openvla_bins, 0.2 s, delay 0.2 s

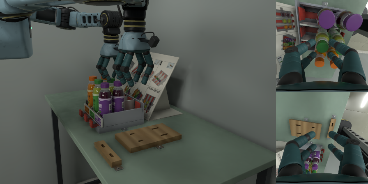R -12 -35 686, -2 96 28, -77 16 -61, 30, tips 18 -23 131, 19 23 131, -19 23 131, -19 -23 131. L -110 -66 980, -3 96 29, -79 15 -59, 29, tips 19 23 131, 19 -23 131, -19 -22 131, -19 23 131. Base. Camera 397, 1 -96 -27

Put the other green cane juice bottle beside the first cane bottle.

128 128 128 128 128 128 67 128 128 128 128 128 128 128 128 128 128 128 128 100 110 153 126 129 126 68 128 128 128 128 128 128 128 128 128 128 128 128 128 128 128
